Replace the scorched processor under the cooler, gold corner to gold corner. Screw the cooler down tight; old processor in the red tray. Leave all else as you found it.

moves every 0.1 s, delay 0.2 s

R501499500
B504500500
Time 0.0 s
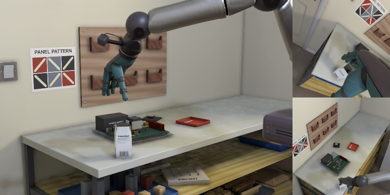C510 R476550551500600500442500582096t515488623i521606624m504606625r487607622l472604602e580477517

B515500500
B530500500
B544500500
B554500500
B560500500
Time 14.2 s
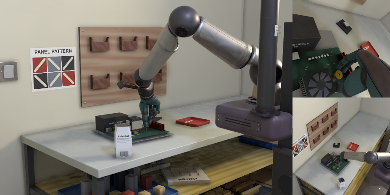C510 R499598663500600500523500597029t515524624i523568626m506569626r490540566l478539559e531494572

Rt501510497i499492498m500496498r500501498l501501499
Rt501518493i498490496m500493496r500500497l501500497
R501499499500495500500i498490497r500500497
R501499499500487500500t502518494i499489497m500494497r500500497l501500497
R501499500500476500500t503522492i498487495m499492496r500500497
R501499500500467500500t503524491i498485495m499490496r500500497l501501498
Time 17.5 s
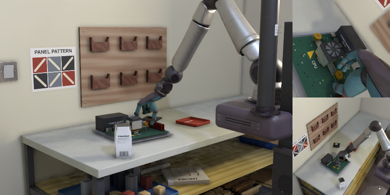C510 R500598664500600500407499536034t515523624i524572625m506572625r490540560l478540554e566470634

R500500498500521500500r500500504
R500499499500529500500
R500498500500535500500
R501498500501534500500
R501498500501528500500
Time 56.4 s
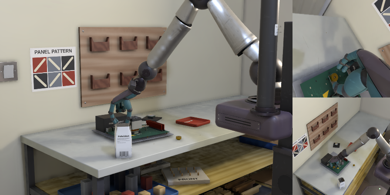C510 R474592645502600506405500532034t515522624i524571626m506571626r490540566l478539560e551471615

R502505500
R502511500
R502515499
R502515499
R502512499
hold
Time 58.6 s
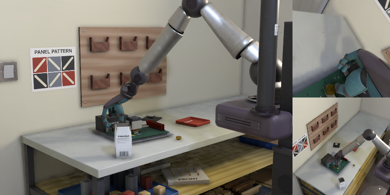C510 R465597649502600507405500532031t509525624i524571626m506571626r490540566l478539560e545478618

R518500491500500500500t505494501
R520500501t502492501
R518500508t500491501
R511499514t497492501
R505499517t496495501
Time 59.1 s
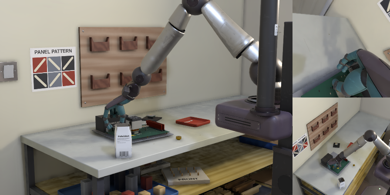C510 R469597643502600507405500532029t520527624i524571626m506571626r490540566l478539560e545475614

R496498517t495497501
R490499514t495500500
R485499508t495504500
R482499500t496506499
R484498491t499508499
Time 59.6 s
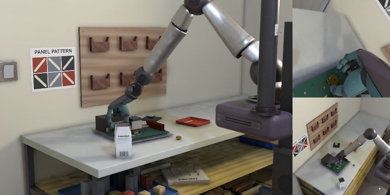C510 R470597649503600507405500532041t517515625i524571626m506571626r490540566l478539560e547476619

R488498484t502509499
R496498480t505508499
R504498480
R512498482t512503501
R518499488t510496502
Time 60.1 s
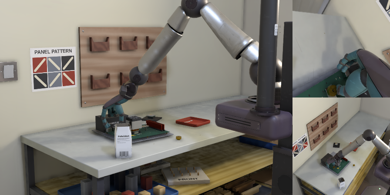C510 R465597648502600507405500531032t504524623i524571626m506571626r490540566l478539560e544478617

R521501499t507492502
R519500508t503489502
R512500514t500489502
R506500518t497490501
R497500518t496493501
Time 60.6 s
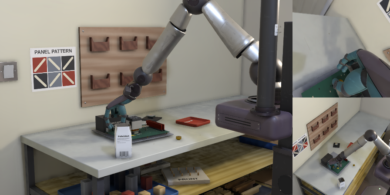C510 R469597644502600507405500531027t520529623i524571626m506571626r490540566l478539560e546475614

R491499515t495498500
R485499508t495502500
R482499501t495507500
R483498492t496510499
R487498484t500513499
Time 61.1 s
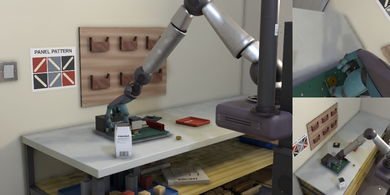C510 R469597650503600507405500532044t517512625i524571626m506571626r490540566l478539560e546477620

R496498479t505513499
R505499479t508510499
R511498482t510509500
R515498486t514506501
R516498492t516501502
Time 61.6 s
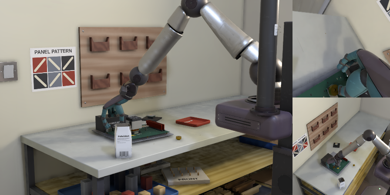C510 R466597647503600507405500531033t501524622i524571626m506571626r490540566l478539560e544477616

R516498499t517496502
R512498501t517491503
Rt516488503
Rt515484503
Rt517485503
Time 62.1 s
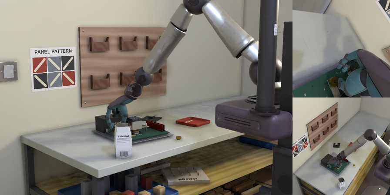C510 R471597646502600507405499531020t509536621i524571626m506571626r490540566l478539560e546475616

Rt518490501
hold
Rt504500500
R502499498t493503500
R503499494t489505500
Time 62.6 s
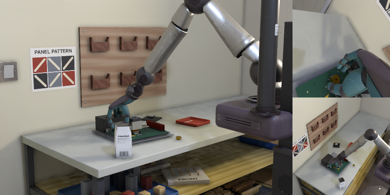C510 R472597645502600507405500531040t527517625i524571626m506571626r490540566l478539560e547475615

R502499495
R500499502t491505500
R497499510t493505500
R492499514t492505499
R487499511t494507499
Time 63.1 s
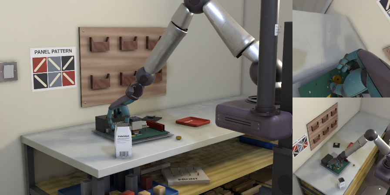C510 R472597644502600507405500532037t520519625i524571626m506571626r490540566l478539560e546474614

R482499504t497508498
R483499495t500507499
R486498487t503506499
R494499483
R503499481t504501500
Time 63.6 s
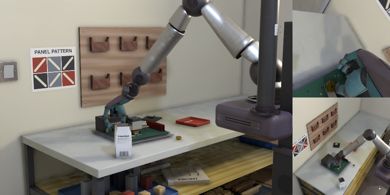C510 R467597648502600507405500532033t509523624i524571626m506571626r490540566l478539560e545477617

R511500483t505498501
R517499490t504496501
R520500497t504493502
R520500505t502491502
R516500512t499491501
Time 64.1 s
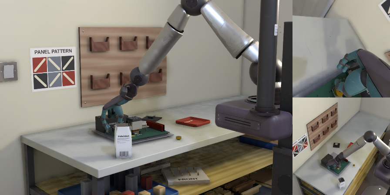C510 R466597642502600507405500531025t514531623i524571626m506571626r490540566l478539560e544476612

R510500517t497492501
R502499519t495494500
R494499517t494498500
R487499512
R482499505t496505500
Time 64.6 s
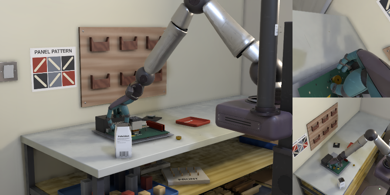C510 R472597645502600507405500532039t519518625i524571626m506571626r490540566l478539560e546475615

R482499496t498507499
R485498488t502509499
R493498482t506510499
R502499480t507508500
R509499480t511505501
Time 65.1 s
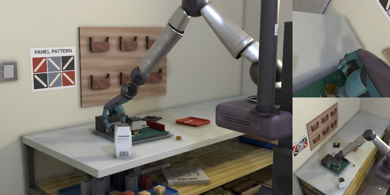C510 R466597647502600507405500531038t507518624i524571626m506571626r490540566l478539560e544477617

R517499486t511499502
R520500495t507495501
R519499505t503495501
R518500507t501495501
R517499504t499496501
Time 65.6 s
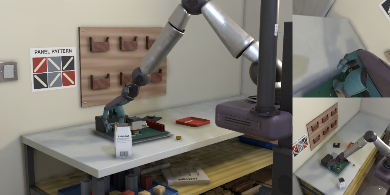C510 R467597641502600507405500531028t517528624i524571626m506571626r490540566l478539560e544475611

R515499500t497497500
Rt496499500
hold
hold
hold
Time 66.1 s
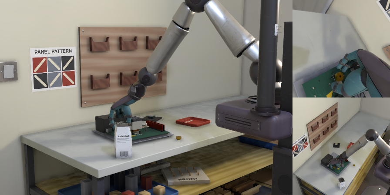C510 R474597643502600507405500532035t517521625i524571626m506571626r490540566l478539560e547473612

R502498501t499507500i500494500m500494500
R502497501
Rt499507500i500494500m500494500
Rt500506500i500493500m500494500
R501498500t500505500i500494500m500494500
Rt500506499i500493499m500494499
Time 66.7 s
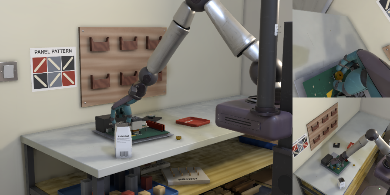C510 R475597643502600507405500532022t515528625i524565626m506565626r490540566l478539560e548473613

Rt500504499i499497499m500498499
R502499500500499500500t501509497i499496498m500496498r500500498l501500498
R502496500500495500500t501514496i499494498m500494497r500500497l501500497
R502493500500491500500t501510497i499495499m500495498
R501488500500489500500i499495498r500500497l501500497
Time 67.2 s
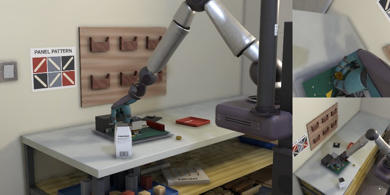C510 R475596643502600507405500531016t515531625i524561626m506562626r490540566l479539560e548473613

R500484499500489500500r500500497
R491481492t501510497m500494497l501500498
R480482484m500495498r500500497l500500498
R467495474
R460511468t501510497i499496499r500501497l500500498
